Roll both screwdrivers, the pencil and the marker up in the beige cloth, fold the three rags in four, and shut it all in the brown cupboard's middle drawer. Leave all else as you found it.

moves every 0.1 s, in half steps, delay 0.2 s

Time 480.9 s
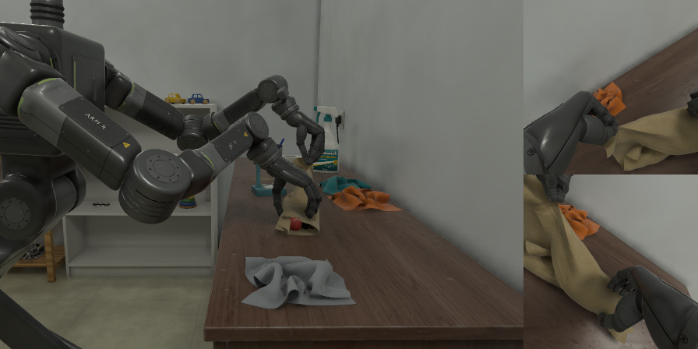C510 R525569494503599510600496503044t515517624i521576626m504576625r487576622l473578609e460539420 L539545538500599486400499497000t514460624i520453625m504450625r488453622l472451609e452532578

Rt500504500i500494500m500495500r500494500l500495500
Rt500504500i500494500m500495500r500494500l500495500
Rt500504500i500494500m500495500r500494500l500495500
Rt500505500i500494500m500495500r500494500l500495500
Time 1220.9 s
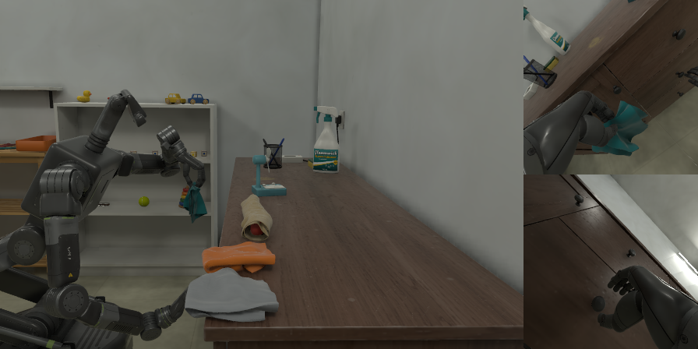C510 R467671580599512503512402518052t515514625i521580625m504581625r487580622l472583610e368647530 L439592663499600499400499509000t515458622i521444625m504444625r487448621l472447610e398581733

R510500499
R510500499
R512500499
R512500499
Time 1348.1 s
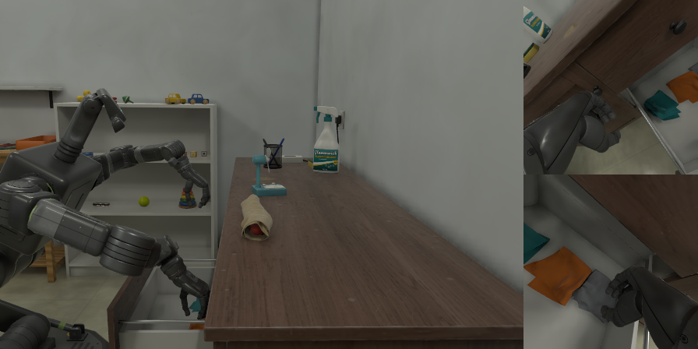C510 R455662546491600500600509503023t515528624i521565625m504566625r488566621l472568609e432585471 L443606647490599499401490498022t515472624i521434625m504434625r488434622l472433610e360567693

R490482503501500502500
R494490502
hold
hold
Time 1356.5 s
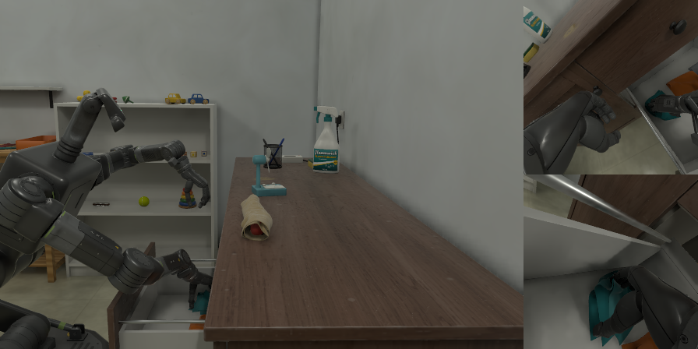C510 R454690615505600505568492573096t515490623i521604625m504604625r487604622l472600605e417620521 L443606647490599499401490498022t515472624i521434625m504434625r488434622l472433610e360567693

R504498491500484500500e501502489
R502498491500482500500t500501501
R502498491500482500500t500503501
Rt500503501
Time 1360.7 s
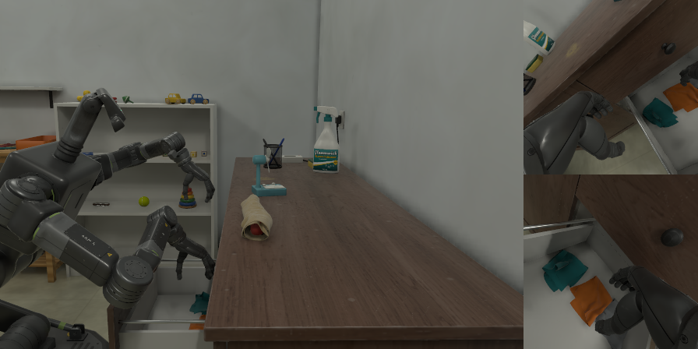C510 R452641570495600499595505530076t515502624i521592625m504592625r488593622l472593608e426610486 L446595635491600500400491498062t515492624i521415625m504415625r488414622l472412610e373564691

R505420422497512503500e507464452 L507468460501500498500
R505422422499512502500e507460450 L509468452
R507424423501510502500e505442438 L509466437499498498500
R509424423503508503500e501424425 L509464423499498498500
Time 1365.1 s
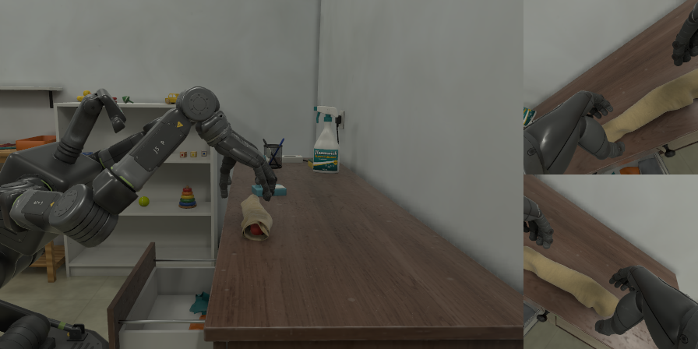C510 R496554478498599515600500510076t515502624i521592625m504592625r488593622l472593608e419559447 L493557525502600492400502491062t515492624i521415625m504415625r488414622l472412610e425532590

R503506503 L503504503
R505508503 L503506503
R505508503 L503506503
R505508503 L503506503498500499500
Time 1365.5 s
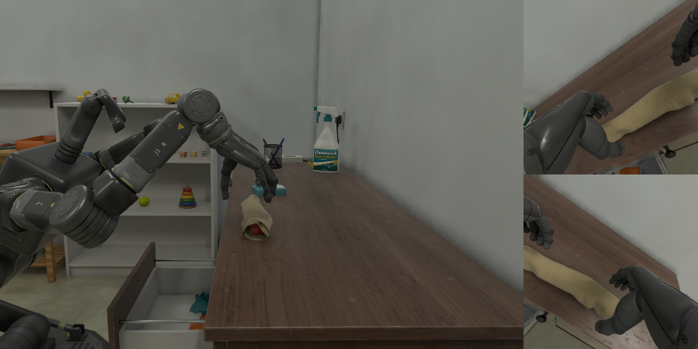C510 R497556478498599515600500510076t515502624i521592625m504592625r488593622l472593608e419560447 L494559525502600492400502491062t515492624i521415625m504415625r488414622l472412610e425533590

R505508503 L503506503
R505508503 L503506503
R505508503 L502508501
R503508503 L502508501
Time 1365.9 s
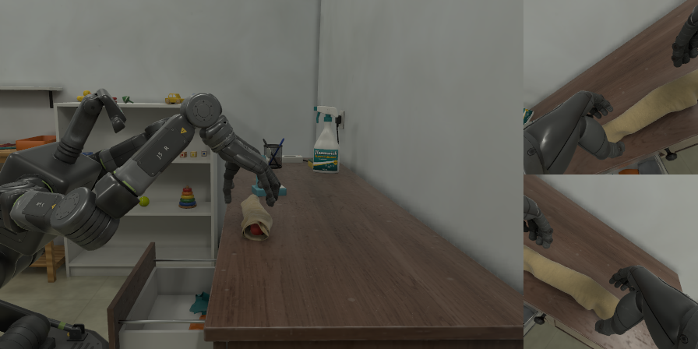C510 R499558479498599515600500510076t515502624i521592625m504592625r488593622l472593608e420561447 L496560525503600491400502491062t515492624i521415625m504415625r488414622l472412610e426534591

R503508503501502498500 L503508503
R505508505 L505506505
R505508503 L505506505500498500500
R505508503 L503508503
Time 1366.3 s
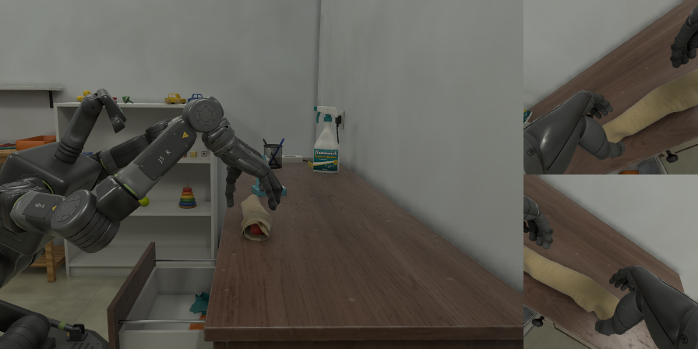C510 R500561479499599516600499509076t515502624i521592625m504592625r488593622l472593608e420562447 L497562525503600491400502491062t515492624i521415625m504415625r488414622l472412610e426535591

R503508503 L501508502
R503508503 L501508502
R501508504 L502508501
R501510502 L501508502
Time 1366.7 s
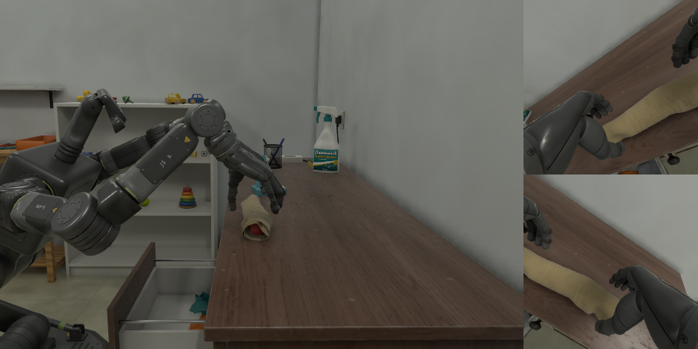C510 R501563479499599516600499509076t515502624i521592625m504592625r488593622l472593608e420563447 L498564525503600491401502490062t515492624i521415625m504415625r488414622l472412610e427536590

R501510502 L501508502
R501510502 L499508502
R499508502e497500497 L499510502
R498508501e497502497 L499510502
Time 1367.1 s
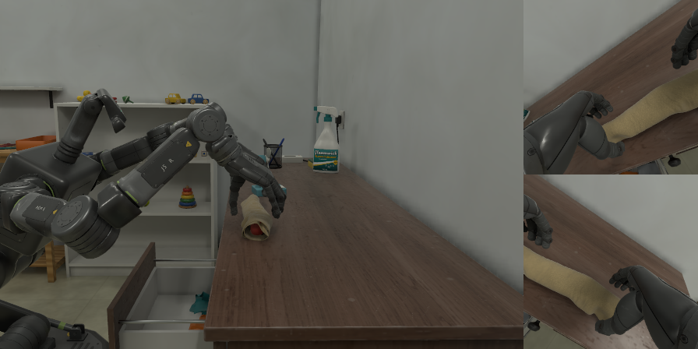C510 R502565479499599516600499509076t515502624i521592625m504592625r488593622l472593608e420565447 L498566525503600491401502490062t515492624i521415625m504415625r488414622l472412610e427537590

R498508501 L497510503
R499512502 L497510503
R499512502 L499510502
R499508502 L499508502
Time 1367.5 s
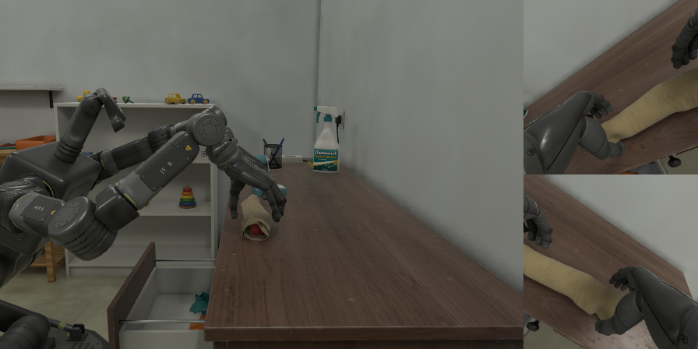C510 R502567479499599516600499509076t515502624i521592625m504592625r488593622l472593608e419566446 L498568525503600491401502490062t515492624i521415625m504415625r488414622l472412610e428538591

R498508501 L497508503
R497508503 L497508503
R497510503 L497510503
R499510502 L499510502
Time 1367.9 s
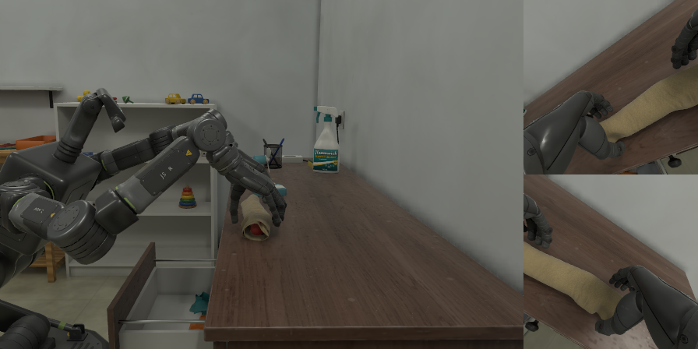C510 R502570479499599516600499509076t515502624i521592625m504592625r488593622l472593608e418567445 L499571525503600491401502490062t515492624i521415625m504415625r488414622l472412610e428539592

R498510501 L499510502
R498510501 L497508503
R498510501 L496508501
R499510502 L496508501
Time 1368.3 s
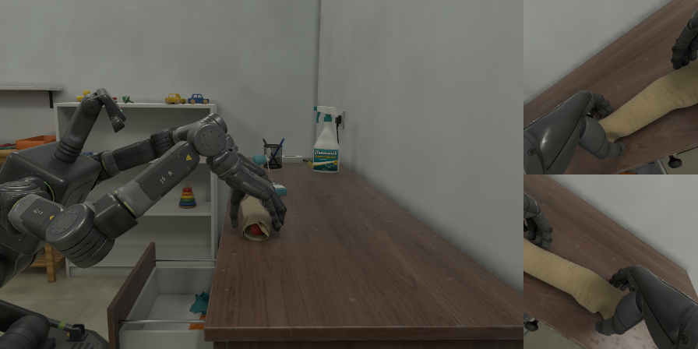C510 R502572479499599516600499509076t515502624i521592625m504592625r488593622l472593608e418569445 L499573525503600491401502490062t515492624i521415625m504415625r488414622l472412610e429540593

R499508502 L498508501
R497504503 L499506502
hold
hold
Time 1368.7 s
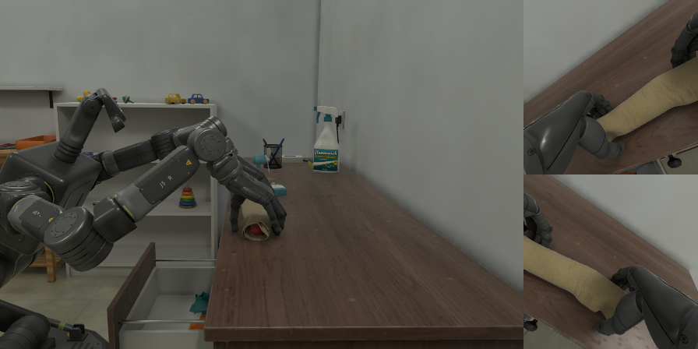C510 R502575479499599516600499509076t515502624i521592625m504592625r488593622l472593608e417570444 L499575525503600491401502490062t515492624i521415625m504415625r488414622l472412610e429541593

hold
Rt500503500i500496500m500497500r500498500l500497501 Lt500496500i500504500m500503500r500503500l500501500
Rt500505500i500494500m500495500r500496500l500495502 Lt500494500i500506500m500505500r500505500l500503500
Rt500505500i500494500m500495500r500496500l500495501 Lr500505500
Rt500505500i500494500m500495500r500496500l500496500 Lt500495500i500505500m500505500r500505500l500503499
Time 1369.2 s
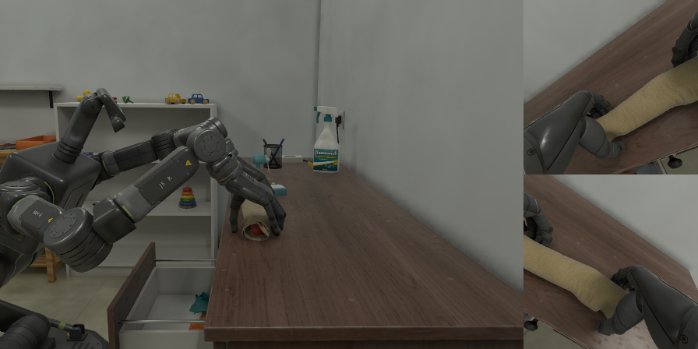C510 R502575479499599516600499509070t515504624i521589625m504590625r488591622l473590609e417570444 L499575525503600491401502490056t515489624i521418625m504417625r488417622l472414610e429542593

Rt500505500i500494500m500495500r500495500 Lt500496500i500505500m500505500r500505500l500503499
Rt500505500i500494500m500495500r500495500l500496500 Lt500496500m500505500r500505500l500504500
Rt500504500i500495500m500495500r500495500l500495500 Lt500497500i500504500m500505500r500505500l500506500
Rt500504500i500495500m500495500r500495500l500495500 Lt500496500i500504500m500505500r500505500l500506500
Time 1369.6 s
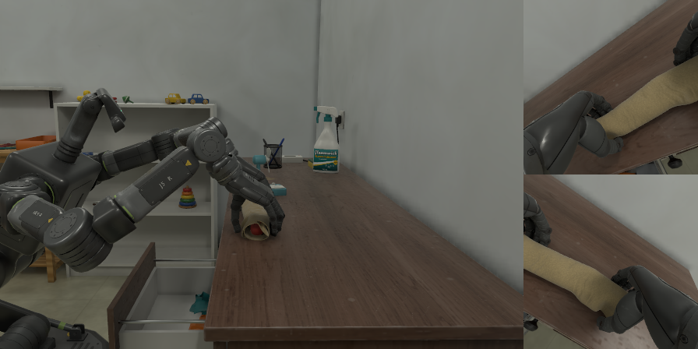C510 R502575479499599516600499509058t515510624i521582625m504583625r488585622l473585609e417570444 L499575525503600491401502490045t515483624i521424625m504423625r488423622l472418609e429542593

Rt500504500i500495500m500495500r500495500l500496500 Li500504500m500505500r500505500l500505500
Rt500504500i500495500m500495500r500495500l500496500 Lt500496500i500504500m500505500r500505500l500505500
Rt500504500i500495500m500495500r500495500l500495500 L496500501t500496500i500504500m500505500r500505500l500505500
Rt500504500i500495500m500495500r500495500 Lt500496500i500504500m500505500r500505500l500505500
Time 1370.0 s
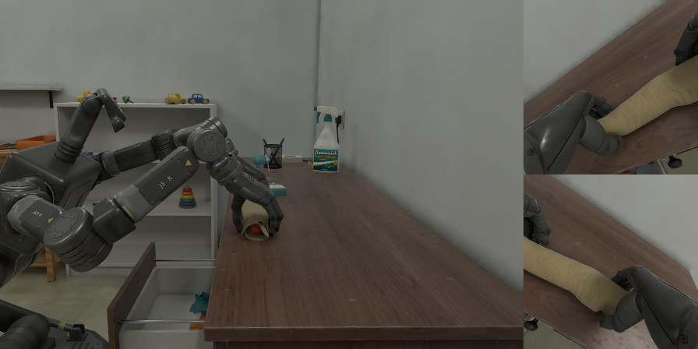C510 R502575479499599516600499509047t515514624i521576625m504577625r488579622l473579609e417570444 L499575525503600491401502490036t515480624i521428625m504429625r488429622l472425609e429542593

R498498501t500504500i500495500m500495500r500495500l500495500 Lt500496500i500504500m500505500r500505500l500505500
Rt500504500i500495500m500495500r500495500l500495500 L497500503t500496500i500504500m500505500r500505500l500505500
R499500502t500505500i500495500m500495500r500494500l500495500 Lt500496500i500504500m500505500r500505500l500505500
R499500502t500505500i500495500m500495500r500494500l500495500 Lt500495500i500504500m500505500r500505500l500505500
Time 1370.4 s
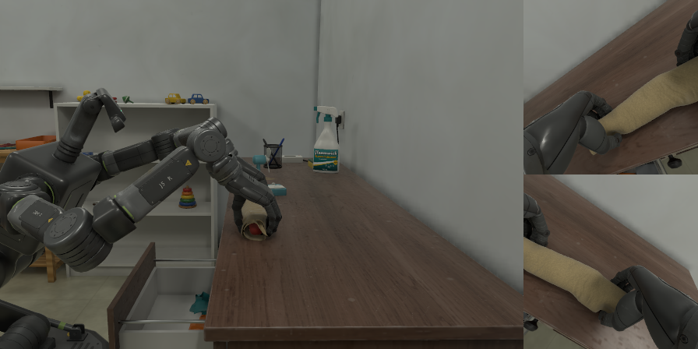C510 R502575479499599516600499509038t515518624i521571625m504571625r488573622l472572609e417570444 L499575525503600491401502490028t515476624i521433625m504434625r488435622l472432609e429542593

Rt500505500i500495500m500495500r500494500l500495500 Lt499494500i500504500m500506500r500505500l501505500
Rt500505500i500494500m500495500r500494500l500495500 Li500504500r500506500l501505500
Rt501506500i500494500m500495500r500494500l500495500 Lt499493499i500505500m500506499r500506500l500505500
Rt501507500i500493500m500494500r500494500l500495500 Lt500492499i500505500m500507499r500506500l500505500
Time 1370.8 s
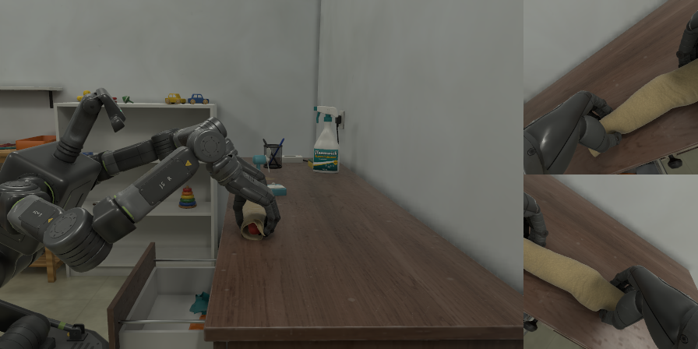C510 R502575479500599516600499509030t514521625i521566626m504566626r488565622l472566609e417570444 L499575525503600491401502490022t515474625i521436625m504437626r488441622l473438609e429542593

Rt501503499i500492499r500494500l500495500 Lt500492499i500506499r500506500l500505500
Ri500491499m500493499r500494499l500494500 L499498502t500498500i500507500m500506500r500506499l500505500
Ri500496499m500493499r500493499l500494500 Lt500498499i500507499m500506499r500506499l500505500
R496498501t500504500m500493499r500494499l500494500 L496500501i500508499m500506499r500505499l500505500
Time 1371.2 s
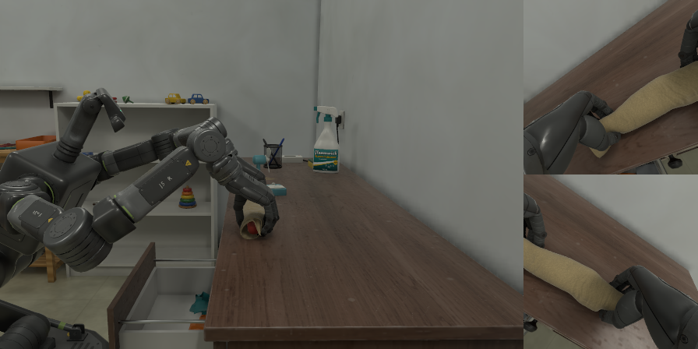C510 R502575479500599516600499509028t515519625i521562627m504563626r487559622l472560609e417570444 L499575525503600491401502490017t515472625i521439626m504442626r487448622l472444609e429542593

R496498501t500504500m500494500r500494500l501494500 Li500509499m500507499r500503500l500505500
Rm500493499r500494499l501494500 L496498501i500504499
Rm500493499r500493499l501494499 Li500502499m500506500
Rm500492498r501492499 Lt501494499i499505498m500501499
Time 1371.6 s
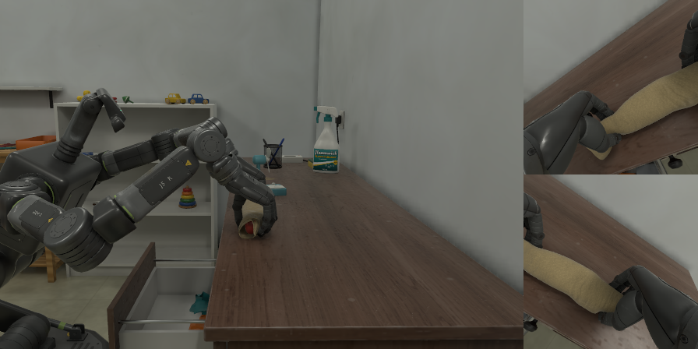C510 R502574479500599516600499509029t515516625i521561626m504558627r487554623l472553610e417570444 L499575525503600491401502490012t515474625i522445626m504449626r487453622l472450609e429542593

R498498501 Lt501490498i499507498m500501498
Rt500510499i500497499m500497498r501498499l501501500 Lt501486497i499510498m500502498
Rt500516498i499495499m500497498l501502500
Rt500520497i499493498m500496498 Lt501486497i499509497
